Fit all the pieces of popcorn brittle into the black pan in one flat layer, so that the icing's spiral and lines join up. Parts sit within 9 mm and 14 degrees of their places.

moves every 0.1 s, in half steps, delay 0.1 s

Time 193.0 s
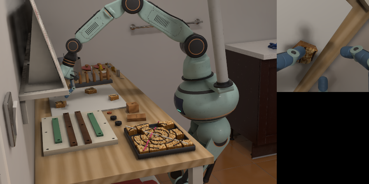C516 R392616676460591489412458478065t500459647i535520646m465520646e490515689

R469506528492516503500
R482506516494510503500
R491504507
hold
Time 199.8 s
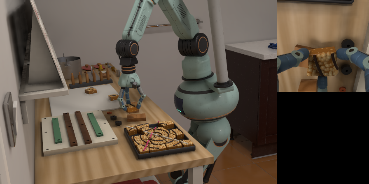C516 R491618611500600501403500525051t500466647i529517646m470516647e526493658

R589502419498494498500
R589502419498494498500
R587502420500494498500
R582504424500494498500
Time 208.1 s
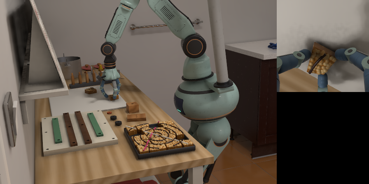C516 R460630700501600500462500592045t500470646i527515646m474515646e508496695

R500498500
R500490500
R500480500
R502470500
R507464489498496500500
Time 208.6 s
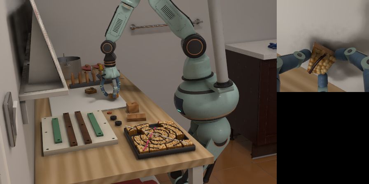C516 R460626700500600500462500592045t500470646i527515647m474515647e511493695

R516466468498492500500
R528470442500488500500
R535478421500484500500
R544484406500480500500
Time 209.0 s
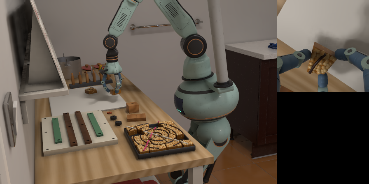C516 R466620688500600500454500589045t500470646i527515647m474515647e519488691

R550486396500476500500
R555488387498474498500
R557490383498474498500
R555494385498474498500
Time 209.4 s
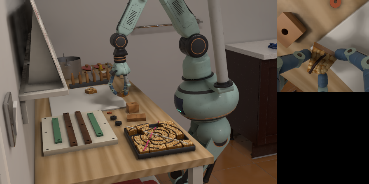C516 R478617664500600500438500578045t500470646i527515647m474515647e526485682

R557494385498474498500
R557496385498474498500
R557498385498474500500
R555500385498476500500
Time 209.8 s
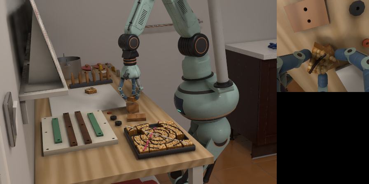C516 R490616639499600501423499564045t500470646i527515647m474515647e531485674

R557498383498476498500
R557500383498474498500
R557500381498474498500
R555502383498474498500
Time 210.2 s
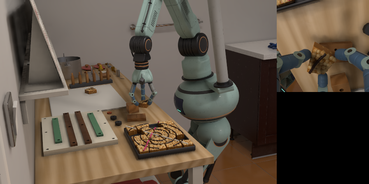C516 R503616613500600501413499548045t500470646i527515647m474515647e533488662

R555504385498474498500m505499499
R557504383498474498500
R557504383498474498500
R555506385498474498500
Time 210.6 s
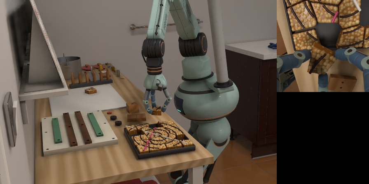C516 R515616588500600501405500530045t500470646i527515647m474516647e536494647

R555508385498474500500
R552510391498476500500
R547510402498478498500
R539510419498482498500
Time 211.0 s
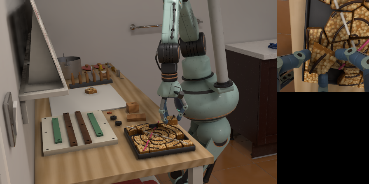C516 R527618565500600501401500512045t500470646i527515647m474516647e541504633

R531510436498486500500
R523508455498490500500
R515506470498494500500
R508504483498496500500
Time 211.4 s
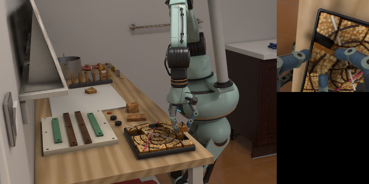C516 R532619554500600500400500504045t500470646i527515647m474516647e544510626

Rt500503500m504497499
hold
hold
hold
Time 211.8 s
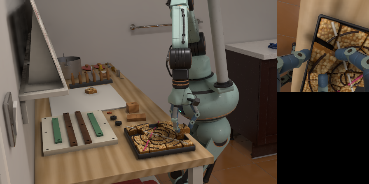C516 R533620553500600499400500503045t500470647i527515647m474515647e544510625

R500512504499502508500
R503524506498502516500
R502526504497502512500
R502520500
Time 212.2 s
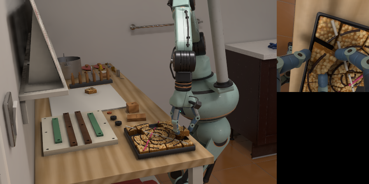C516 R533624554492600498400492505045t500470647i527515647m474515647e546511624

R500516500500500502500
R500510500
R500508500
R500506502
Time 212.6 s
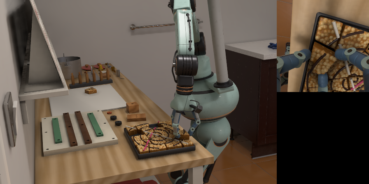C516 R533626554491600498400491505045t500470647i527515647m474515647e546512623

R498504500
hold
R500500500
hold
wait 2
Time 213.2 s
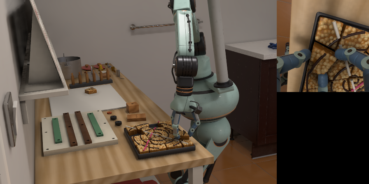C516 R532627554491600498400491505046t500469647i527516647m473515647e546512623

Rt500502499i497499499m502499499
Rt500499500i499500500m501500500
Rt500498500i502501500m498501500
Rt500496500i504502500m496502500
Rt500495500i504502500m496503500
Rm497502500
hold
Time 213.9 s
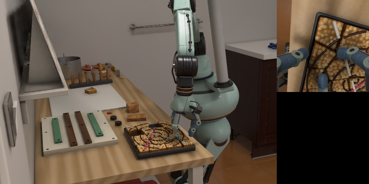C516 R532627554491600498400491505056t500464647i531518647m469518647e546512623

hold
R500496500
R500486500t500501500
R493478509500502500500
R479476525500506500500
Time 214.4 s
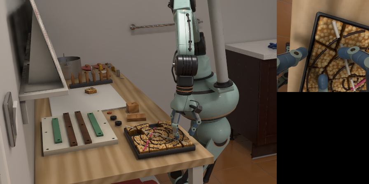C516 R532625554491600498400491505056t500464647i531518647m469518647e546510625

R463478545498510502500
R449482562498514502500
R434486576498520504500
R421488588496522504500
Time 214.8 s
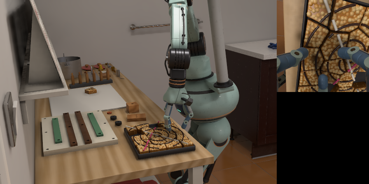C516 R523621565490599498401490514056t500464647i531518647m469518647e541502634

R416488596496524504500
R417488598496524504500i499500500
R417490598496524504500
R417492598496524504500
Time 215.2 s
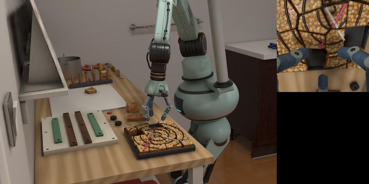C516 R504618586486599496406488532055t500464647i531518647m469518647e534495648

R416494596496524504500
R416494596497524506500
R417494598497524506500
R417496598494524505500
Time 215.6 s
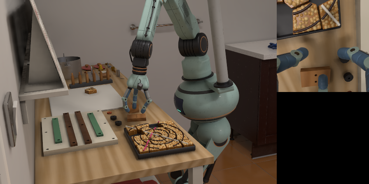C516 R486617608482598495414487549055t500464647i531518647m469518647e529490660

R416496596494524505500
R415496598494524505500
R415496598494524505500
R415496600495524507500
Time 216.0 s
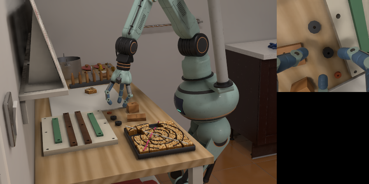C516 R467616629479598494425488565055t500464647i531518647m469518647e523489670

R417498598494524505500
R415498598494524505500
R413498599494524505500
R415498598494524505500
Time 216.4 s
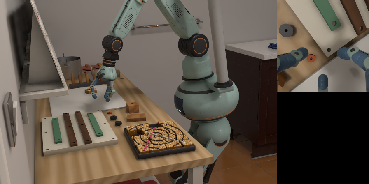C516 R448615651475596493438489578055t500464647i531518647m469518647e517491679

R417500598493524505500
R417500598493522505500
R417500598493522505500
R415502600493524505500
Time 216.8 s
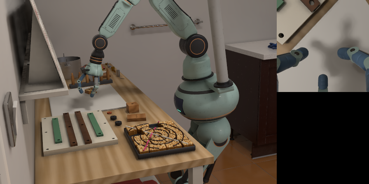C516 R429615673471595492453493588055t500464647i531518647m469518647e508496688

R417502598493524505500
R417502598493524505500
R417502598493524505500
R418502596491522505500
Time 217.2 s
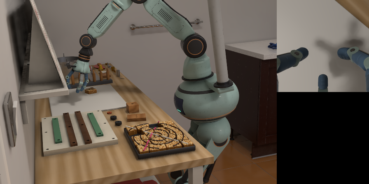C516 R411615695467594491470498595055t500464647i531518647m469518647e498505697

R417504598491522505500
R417504598490524503500
R416504596490524503500
R416506596491522505500
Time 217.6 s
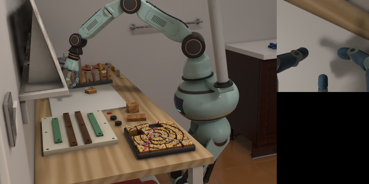C516 R392616716464593490487506599055t500464647i531518647m469518647e488519708

R422508592491520505500
R429508583491520505500
R439508567493516505500
R452508554494512503500
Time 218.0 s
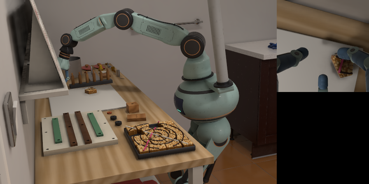C516 R375617736460591489502513599055t500464647i531518647m469518647e480542719

R464506538496510502500
R478504523498506504500
R489502509e497560508
R496500502
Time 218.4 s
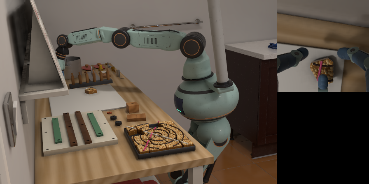C516 R369618743458590489508516598055t500464647i531518647m469518647e478562723

R498502500500502500500
hold
hold
R502516496498498500500e500484498
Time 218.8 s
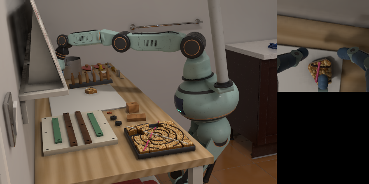C516 R369618743458590489509516598055t500464647i531518647m469518647e478564723

R503528494
R502524498
R502514500
R510508503500500496500
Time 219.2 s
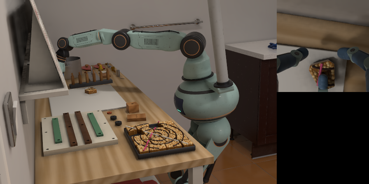C516 R369623742458590488508516598054t500464647i531518647m470518646e478560723

R523506505501500494500
R533504510503500490500
R542502511505500487500m495502501
R544504513505500487500m494502501
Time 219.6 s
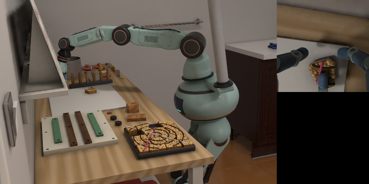C516 R375624744463592490509515599052t500464647i531518647m473516646e479550723

R544504513502500486500
R544504513502500486500m494503502
R542504511504500485500m494503502
R537504508505500487500m493504502
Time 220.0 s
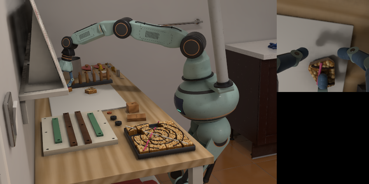C516 R385624747473596492510511599054t500464647i531518647m471516646e481543723

R529502507503500490500
R515492504
R506484503502496496500m495503501
R513484509507470489500m500501500
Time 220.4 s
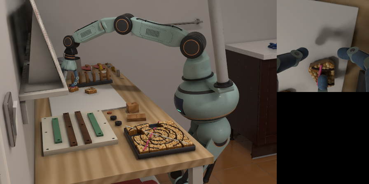C516 R391623748479598494510508599058t500464647i531518647m465519647e482540723

R526490517512442479500m503498499
R531494521515430474500m504498499
R531496521515434476500
R519498512508460485500m502499500
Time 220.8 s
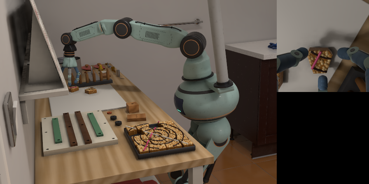C516 R396621752495600498469501595056t500464647i531518647m468519647e480549724

R506498503503486494500
R502500500
hold
hold
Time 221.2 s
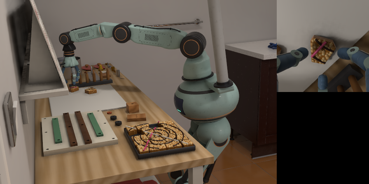C516 R398621753500600500457500590055t500464647i531518647m469518647e480551724

R502518500500496500500t500495500i505502500m496503500
R502534500498492500500t500494500i506503500m495503500
R502538500
R500532500500498500500
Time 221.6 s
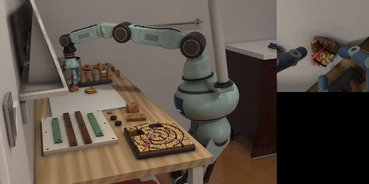C516 R399625753500600499454501589064t500460647i535520647m466520647e480552724

R500522500
R500512500
hold
R500502500
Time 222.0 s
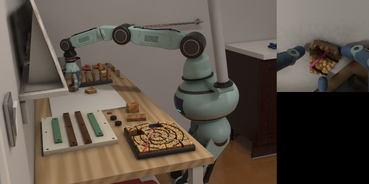C516 R399630753500600500454501589067t500459647i536521647m464521647e479554724

hold
hold
Rt500506500i495497500m504497500
hold
Rt500506500m505497500
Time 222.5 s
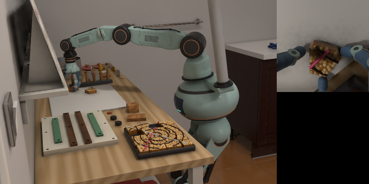C516 R399630753500600500454500589060t500463647i533519647m467519647e479554724

Rt500502499m501500499
Rt500504499i495497499m504498499
Rm504498499
Rm505497499
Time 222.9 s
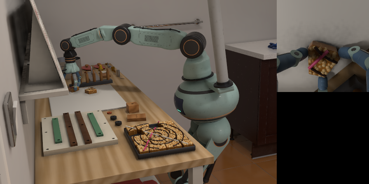C516 R399630753500600500454500589056t500465647i532518647m468518646e479554724

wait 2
R500494500
R500486500
R500474500
R502466498
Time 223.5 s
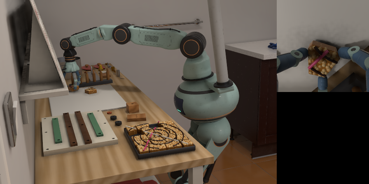C516 R399627753500600500454500589056t500465647i532518647m468518646e480552724

R514470480500496500500
R527476457500492500500
R541480435500488500500
R552484424500486500500
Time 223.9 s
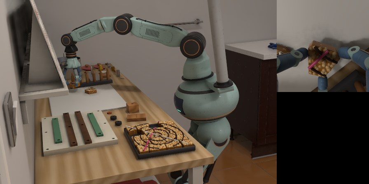C516 R404621745500600500449500586056t500465647i532518647m468518646e483534719

R560488411500484500500
R567490402500482498500
R569492396500480498500
R569494397500480498500
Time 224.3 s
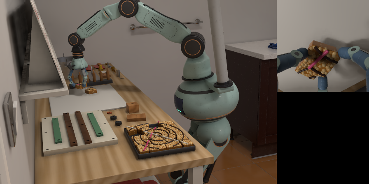C516 R418619724499600500438499578056t500465647i532518647m468518646e492514707

R569494397498482498500
R569494396498482498500
R567496398500482498500
R567496398500482498500
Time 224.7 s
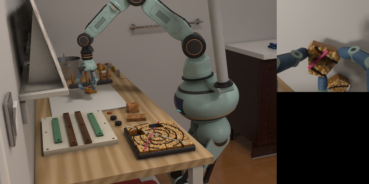C516 R434618701499600500427499569056t500465647i532518647m468518646e502502696

R569496397498480498500
R567498400498480498500
R567498398500482498500
R567498396500482498500
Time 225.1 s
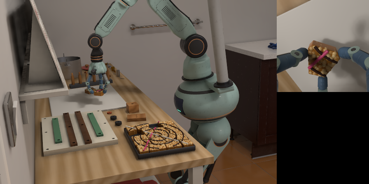C516 R449617678499600501418499557056t500465647i532518647m468518646e511494686

R569498397498482498500
R569500396498480498500
R567500398498482498500
R567498398498482498500
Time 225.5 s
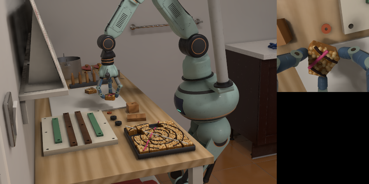C516 R464617655500600500411500545056t500465647i532518647m468518646e518491678

R567500398498482498500i495497498m504499499
R569502396498480498500
R569502396498480500500
R567500396498482500500
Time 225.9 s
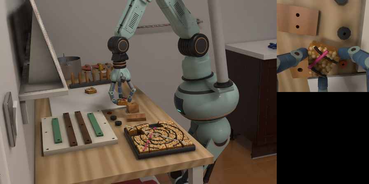C516 R479617633500600500405500531056t500465647i532518646m468518646e524490669

R567502396500482498500
R568504394500482498500
R569504396498480498500
R567504398498480498500
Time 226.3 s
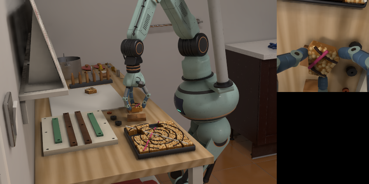C516 R494618610500600500402500517056t500465647i532518646m468518646e528492658

R562506406498484498500
R553506417498486498500
R541506435498488498500
R531506450498492500500
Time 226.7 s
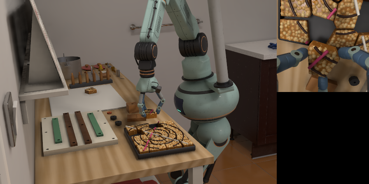C516 R507619592500600500400500506056t500465647i532518646m468518646e532495648

R522504465498494500500
R514502480
R505502489500498498500
hold
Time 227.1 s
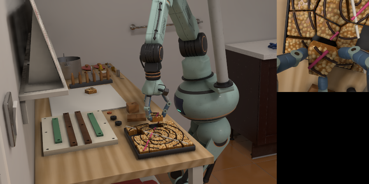C516 R510620587500600500400500503056t500465647i532518646m468518646e533497645

R500500500
hold
R500502502498500500500
R499514506492500499500
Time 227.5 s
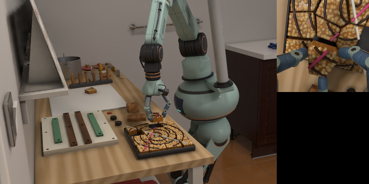C516 R510620587500600499400501503056t500465647i532518646m468518646e533497645

R499524510485500496500i495498499m503498499
R499526508
R498520502
R500516500498500500500
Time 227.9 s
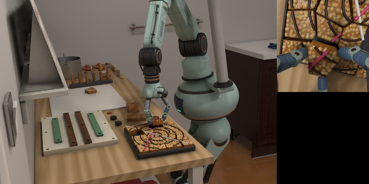C516 R510625588502600493400503503056t500465647i532519646m468518646e531498645

R500510500
R500508500
R500506500
hold
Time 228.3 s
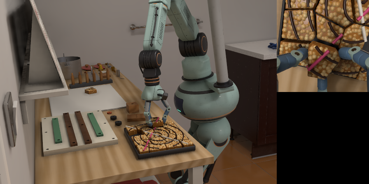C516 R510627588502600492400503503056t500465647i532519646m468517646e531498645

Rm504500500
R500502500
hold
Ri496497499m503500500
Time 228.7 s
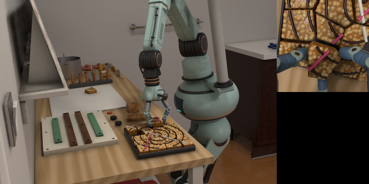C516 R510627588502600492400503503056t500465647i532519646m469518646e530499645

Rt500501500i499499500m501500500
R500500500t500499500i501501500m499500500
Rt500496500i503502500m497501500
Rt500495500i503502500m496502500
hold
